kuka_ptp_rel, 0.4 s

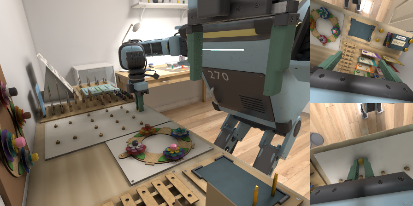R joints 116 66 -94 137 -97 86 -105, 361 -265 13, 0 0 -100, 7 100 0, 16. L joints 152 49 -100 100 -67 100 -128, 489 263 240, 0 0 -100, 0 100 0, 110. Torso joints 355. Base. Camera 713 424 298, -50 -80 -33, -83 55 -7

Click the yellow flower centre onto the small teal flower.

R: PTP_REL {A1 4.57, A2 -2.74, A3 2.91, A4 0.15, A5 6.68, A6 3.55, A7 2.60}
R: GRIP(0.0)
L: PTP_REL {A1 -0.44, A2 0.04, A3 -0.22, A4 0.07, A5 -0.22, A6 -0.35, A7 -0.08}
SET_torso({t1 2.9})
